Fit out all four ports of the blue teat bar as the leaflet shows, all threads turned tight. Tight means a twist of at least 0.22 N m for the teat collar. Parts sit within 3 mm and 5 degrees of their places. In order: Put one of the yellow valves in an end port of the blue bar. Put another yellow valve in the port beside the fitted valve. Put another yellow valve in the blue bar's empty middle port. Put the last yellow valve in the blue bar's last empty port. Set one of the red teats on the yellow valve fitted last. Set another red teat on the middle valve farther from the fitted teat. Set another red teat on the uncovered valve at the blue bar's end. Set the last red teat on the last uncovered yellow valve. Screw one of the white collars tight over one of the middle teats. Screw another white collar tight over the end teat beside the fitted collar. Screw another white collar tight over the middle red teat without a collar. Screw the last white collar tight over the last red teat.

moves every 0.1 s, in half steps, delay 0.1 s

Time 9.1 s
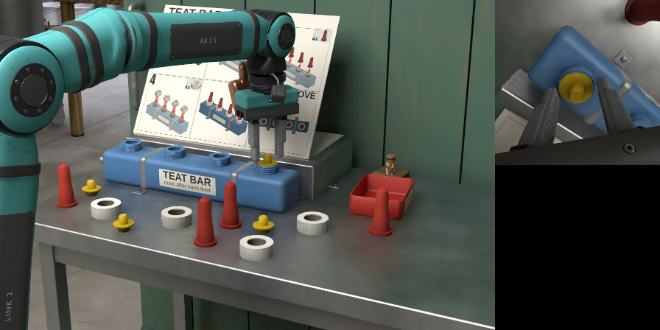C519 R508618611500600500407500464040

R493510426500618500500
R494514424500618500500
R494514424500618500500
R493516426501618498500
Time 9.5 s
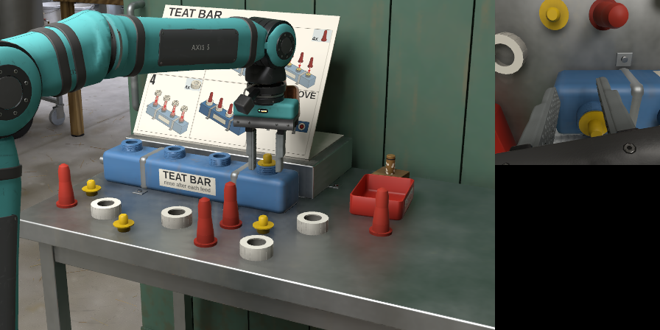C519 R507620599499600500406499534040

R492518428501618498500
R493524431498618499500
R494528439500614500500
R496530455500598500500
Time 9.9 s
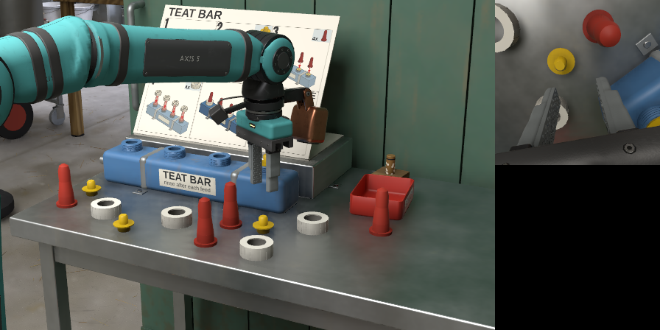C519 R506624586500600500453500588040

R496526473500574500500
R497516486498544499500
R498506495
hold
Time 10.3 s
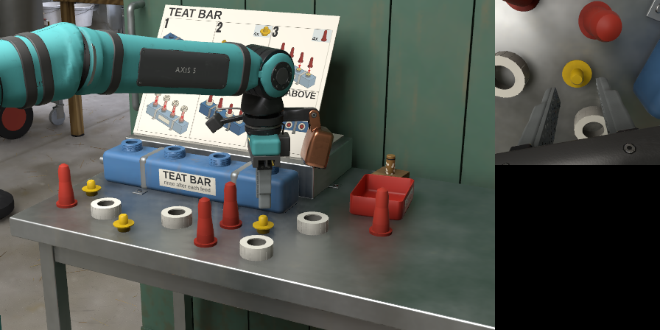C519 R506628582500600500493500600040

R498498499500500500500
hold
R498500499
R498512499
R498526499
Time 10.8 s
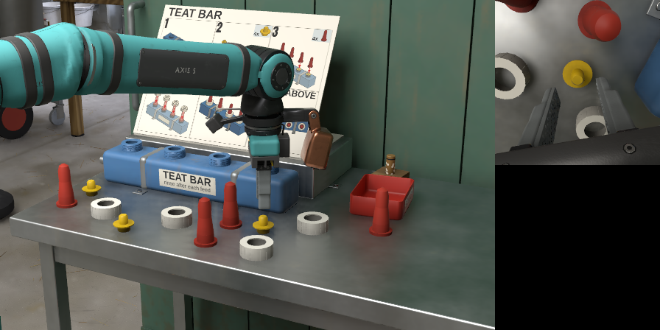C519 R506629582500600500494500600040

R498538499
R498538499
R498532499
R498524499
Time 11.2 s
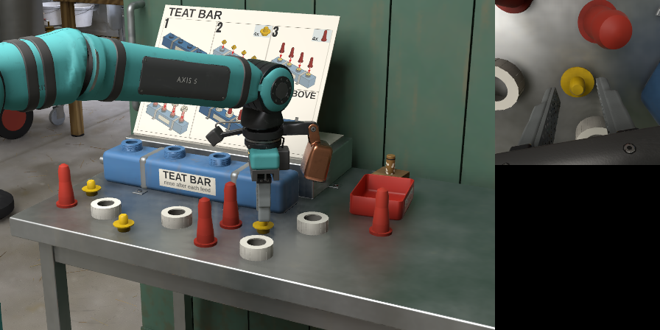C519 R506635582500600500494500600040

R498514499
R498506499
hold
hold
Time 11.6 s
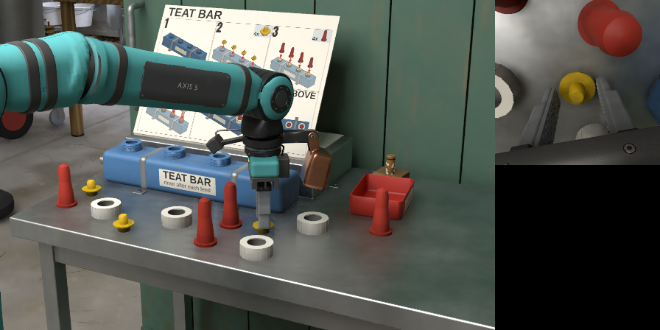C519 R506638582500600500494500600040

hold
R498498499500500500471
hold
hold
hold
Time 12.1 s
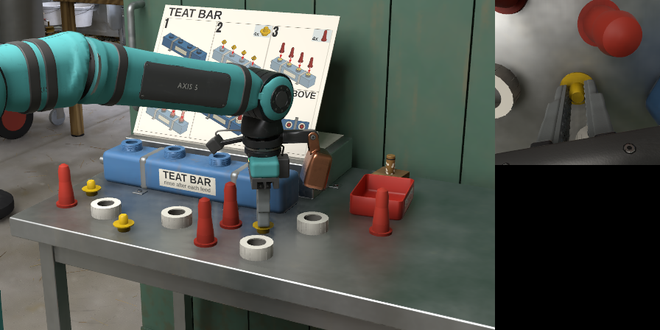C519 R506638582500600500494500600016

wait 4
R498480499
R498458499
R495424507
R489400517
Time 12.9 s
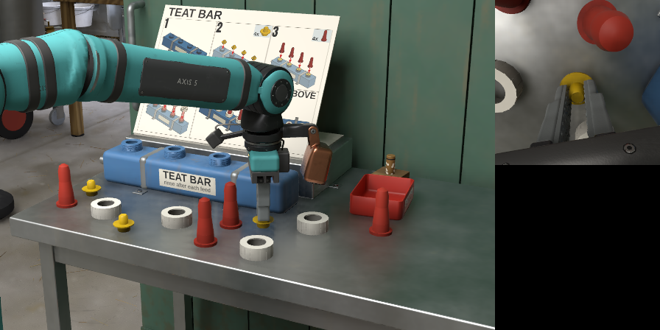C519 R506634582500600500494500600016

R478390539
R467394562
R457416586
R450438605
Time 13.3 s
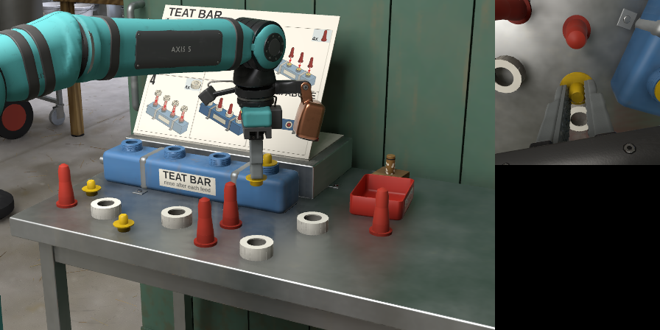C519 R502616590500600500494500600016

R443462615
R442476619
R443490617
R446498610
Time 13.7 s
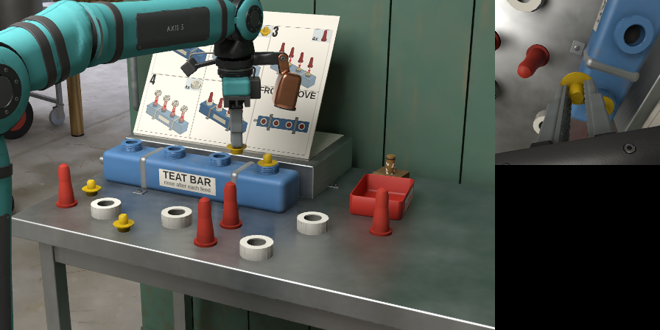C519 R493609610501600500494500600016

R457508586
R467514560
R484510530
hold
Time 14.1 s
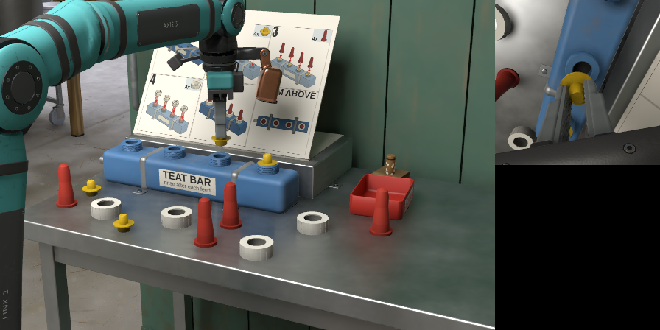C519 R486611625500600500494500600016

R497500501
hold
hold
R499510497
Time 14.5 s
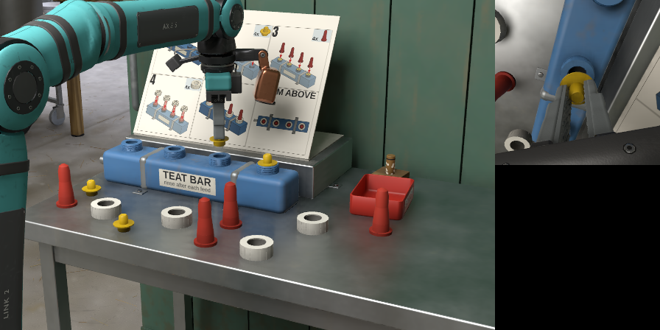C519 R485611626500600500494500600016

R499522497
R499528497
R498524499
R498520499
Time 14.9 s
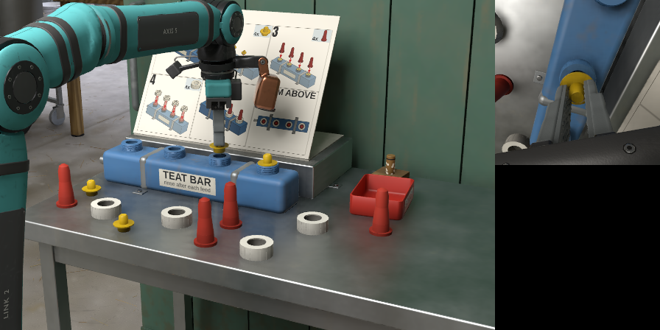C519 R485615625500600500494500600016

R498518499
R501516498
R501516498
R501510498
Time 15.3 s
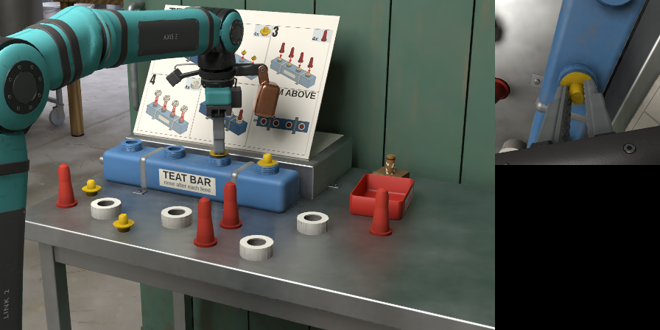C519 R485619626500600500494500600016

R499506497
hold
hold
R498502499500500500524
hold
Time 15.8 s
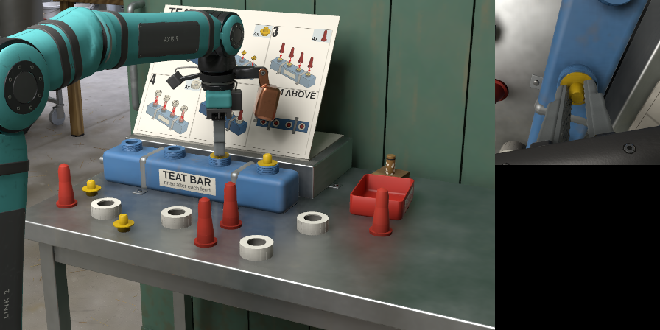C519 R485620626500600500494500600016

hold
hold
R499496497
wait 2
R499478497
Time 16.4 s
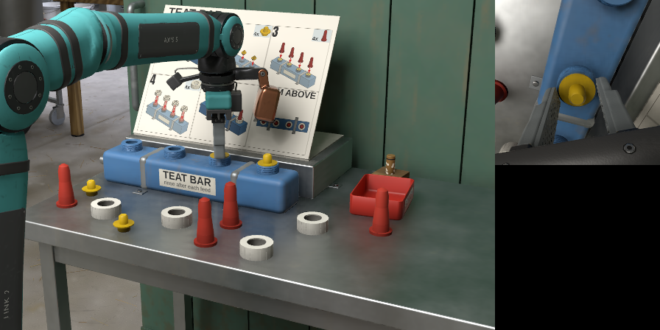C519 R485620626500600500494500600040

R494462493
R471454469
R443462443
R420482421
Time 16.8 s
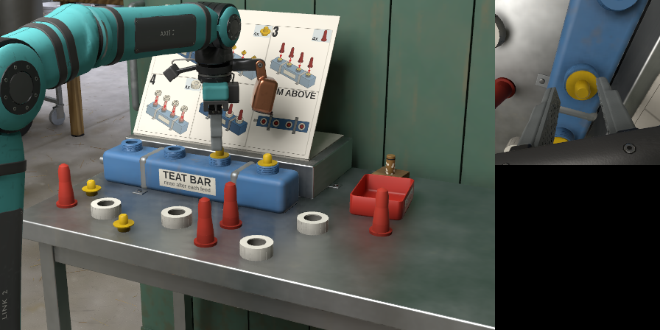C519 R483615623500600500494500600040

R409502410
R406520407
R404528406
R404530406
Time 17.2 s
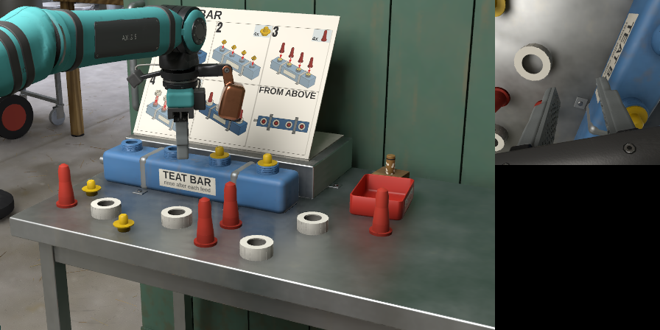C519 R467616608500600500494500600040

R406534407
R411536411
R418540418
R438540439
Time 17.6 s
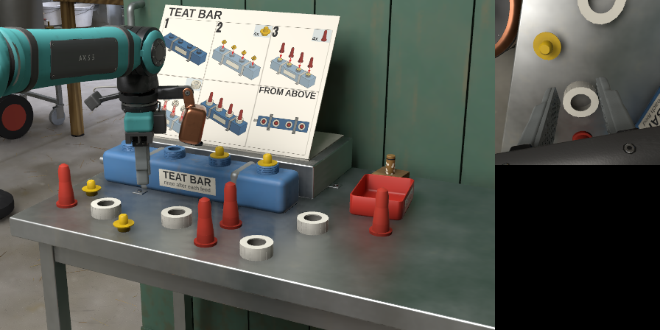C519 R450622592500600500494500600040

R459538458
R478526479
hold
R497500497
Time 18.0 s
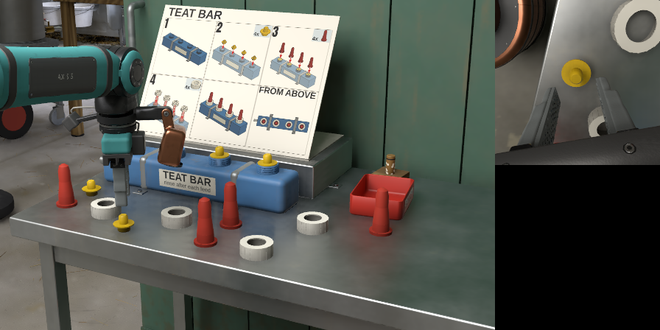C519 R443628585500600500494500600040

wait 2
R499512497
R499528497
R499538497
R501540498
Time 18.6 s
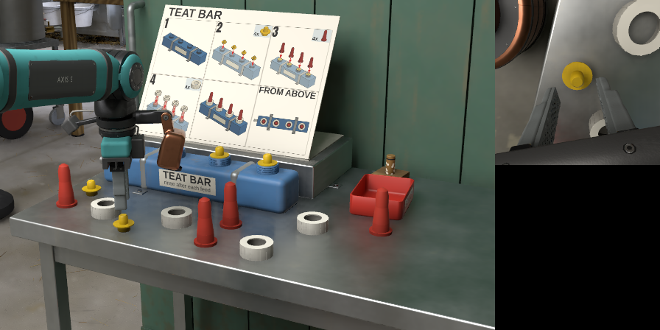C519 R443631585500600500494500600040

R501532498
R499524497
R498514499
R498508499
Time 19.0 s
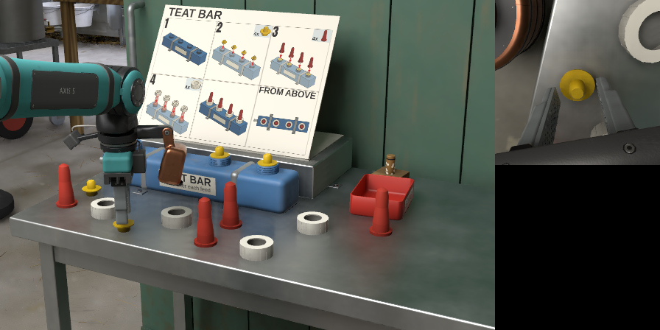C519 R443637585500600500494500600040

hold
hold
hold
R501498498500500500471
hold
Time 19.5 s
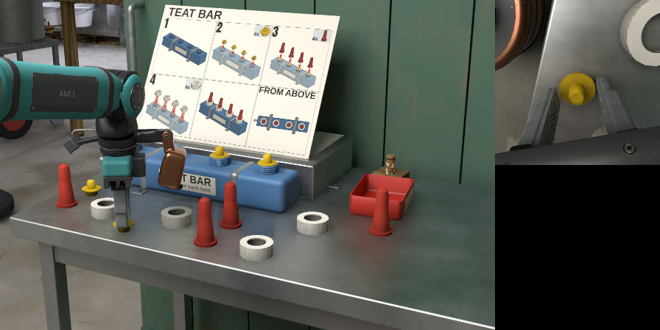C519 R443638585500600500494500600040

hold
hold
hold
hold
R498474499
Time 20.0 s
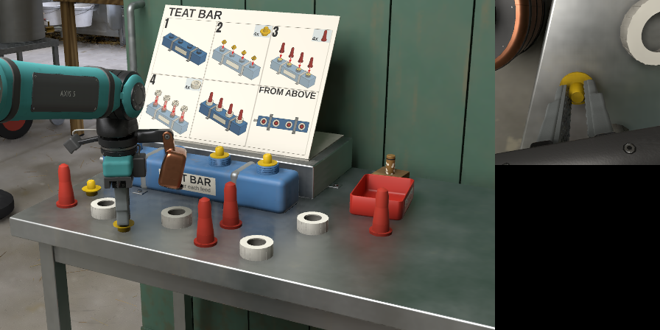C519 R443638585500600500494500600016

R500448504
R506418522
R515404543
R526408571
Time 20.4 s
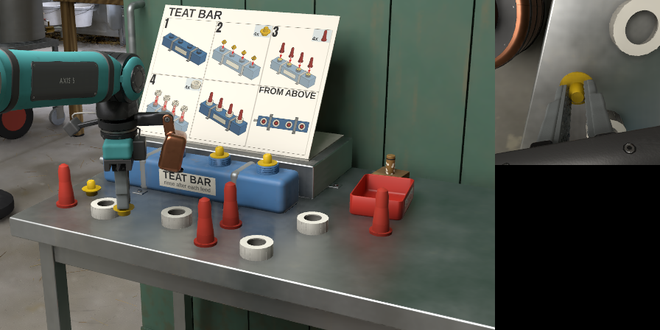C519 R444629587500600500494500600016

R532422592
R538442610
R541456618
R543466620
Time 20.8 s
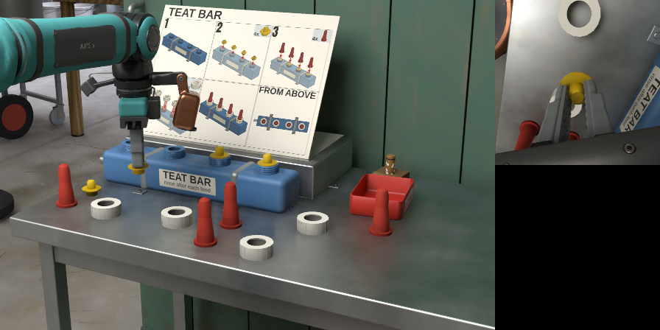C519 R450616603500600500494500600016

R542470622
R542474622
R541480620
R534494598
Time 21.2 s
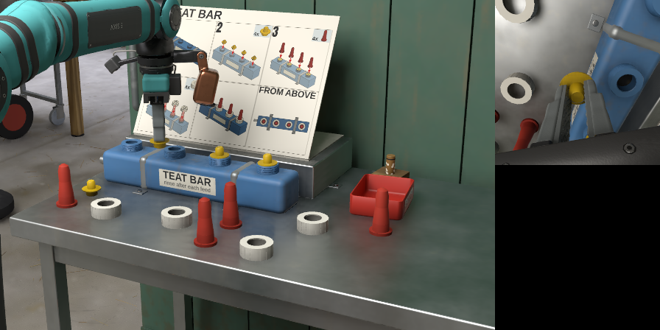C519 R457610625500600500494500600016

R527504573
R514506540
R507502516
hold
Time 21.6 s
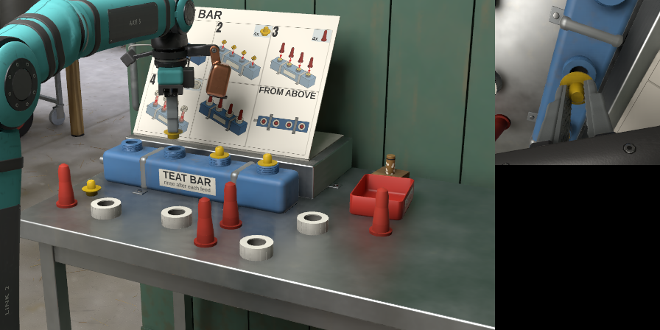C519 R462611638500600500494500600016

hold
hold
hold
R499510497
R499522497
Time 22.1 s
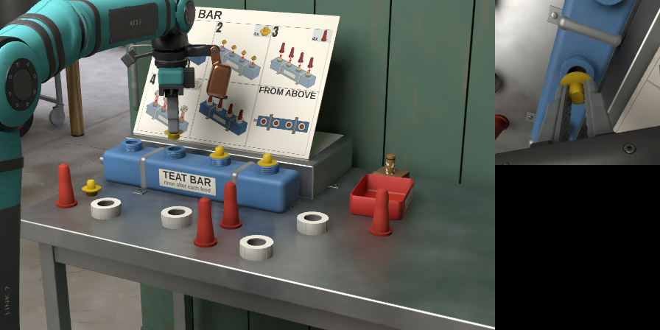C519 R462611638500600500494500600016

R499528497
R501526498
R501520498
R501518498
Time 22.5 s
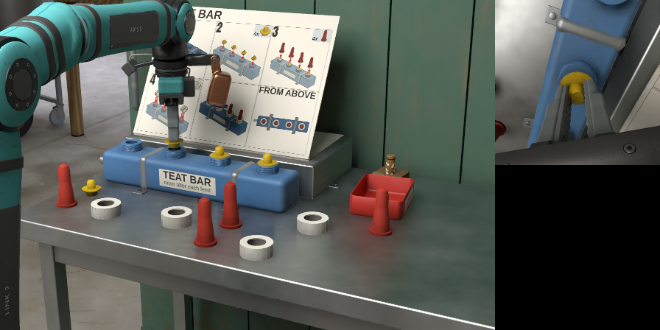C519 R462616638500600500494500600016

R499516497
R499514497
R499510497
hold
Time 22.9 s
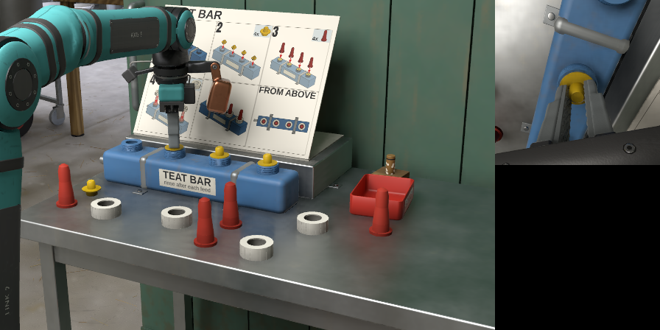C519 R462620638500600500494500600016

hold
R501500498500500500524
hold
hold
R499498497
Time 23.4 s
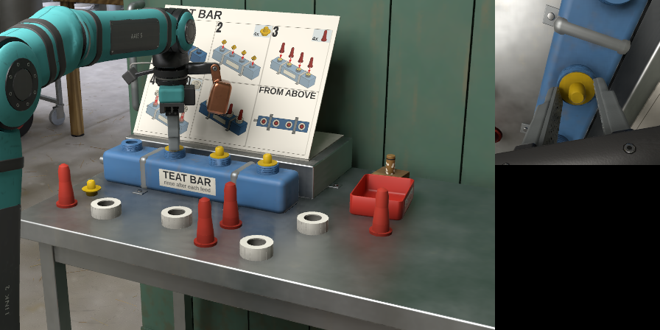C519 R462620638500600500494500600040

hold
hold
R494486498500504500500
R483474495500506500500
R451474489500512500500
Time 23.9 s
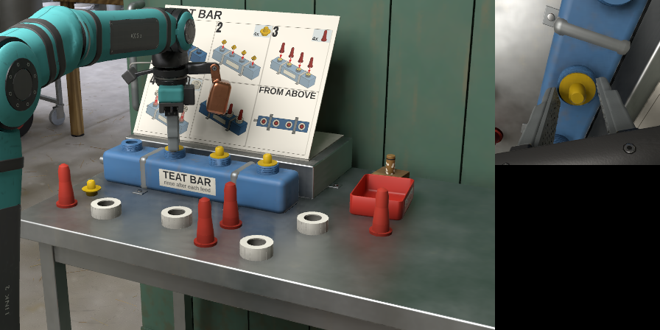C519 R461619638500600500495500600040

R417482482500514500500
R391492476500516500500
R381496474500518500500
R379502475502518501500
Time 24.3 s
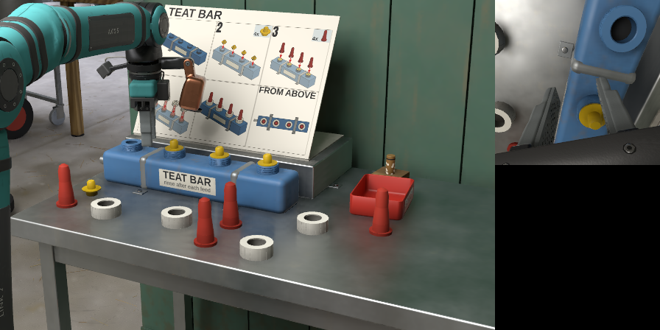C519 R447617635500600500504500600040

R379512475502518501500
R390530478502516501500
R407548480499516502500
R439556485499514502500
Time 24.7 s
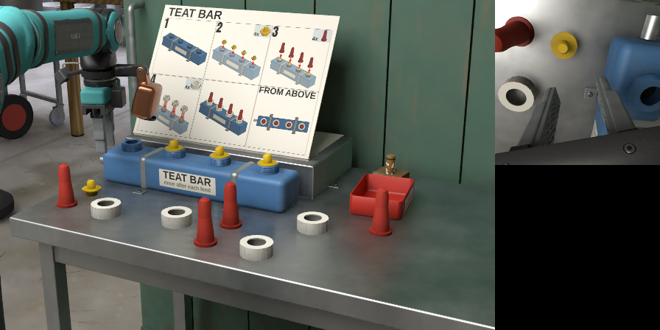C519 R426620631501600501515499599040

R467550491499512502500
R489532496
hold
hold
